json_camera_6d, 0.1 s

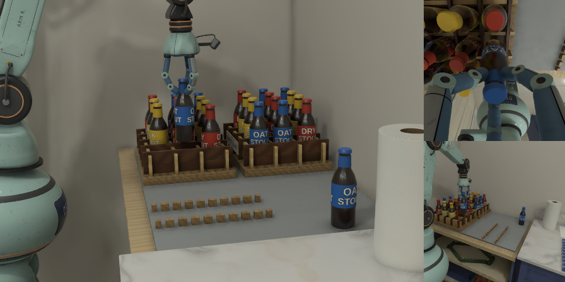R -75 -138 1581, 3 97 25, -34 24 -91, 19, tips 0 -18 145, 16 9 146, -15 8 145. Base. Camera 511, -3 -97 -25
{"arm": {"position": [-0.075, -0.138, 1.581], "rotation": [0.938, 0.060, -0.341, -0.345, 0.245, -0.906], "gripper": 0.019, "thumb": [0.000, -0.018, 0.145], "index": [0.016, 0.009, 0.146], "middle": [-0.015, 0.008, 0.145]}, "base": [0.000, 0.000, 0.000]}

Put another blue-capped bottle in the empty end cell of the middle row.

{"arm": {"position": [-0.075, -0.139, 1.581], "rotation": [0.938, 0.060, -0.340, -0.344, 0.247, -0.906], "gripper": 0.024, "thumb": [0.000, 0.013, 0.126], "index": [-0.020, -0.015, 0.115], "middle": [0.021, -0.010, 0.115]}, "base": [0.000, 0.000, 0.000]}
